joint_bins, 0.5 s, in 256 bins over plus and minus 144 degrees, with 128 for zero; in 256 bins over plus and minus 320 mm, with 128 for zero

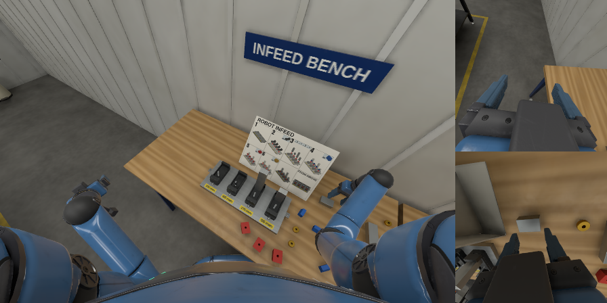R joints 50 19 84 10 -109 -17, 394 -532 80, 5 18 -98, -50 -85 -18, 54. L joints 43 -10 138 0 -75 4, 392 507 265, 59 55 -60, 71 -70 5, 94. Torso joints 783. Base. Camera 105 -2 851, 61 -2 -80, -3 -100 0

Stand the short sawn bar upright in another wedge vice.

132 130 122 135 129 161 167 128 128 128 128 128 128 255 128 128 128 128
